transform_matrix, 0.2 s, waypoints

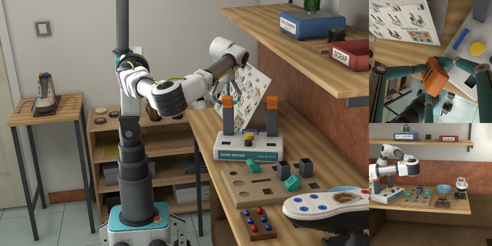R 435 -145 221, 12 48 -87, -20 -85 -49, 31, tips 0 -13 197, 24 9 199, -25 10 199. Base. Camera 203 -1986 888, 2 92 -38, 100 -5 -5
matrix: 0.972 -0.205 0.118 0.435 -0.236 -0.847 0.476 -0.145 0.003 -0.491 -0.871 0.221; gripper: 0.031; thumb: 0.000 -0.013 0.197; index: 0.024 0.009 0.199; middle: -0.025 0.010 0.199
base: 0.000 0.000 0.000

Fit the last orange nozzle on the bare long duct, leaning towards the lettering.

matrix: 0.972 -0.204 0.119 0.435 -0.236 -0.848 0.475 -0.145 0.004 -0.490 -0.872 0.222; gripper: 0.036; thumb: 0.000 -0.016 0.197; index: 0.025 0.010 0.199
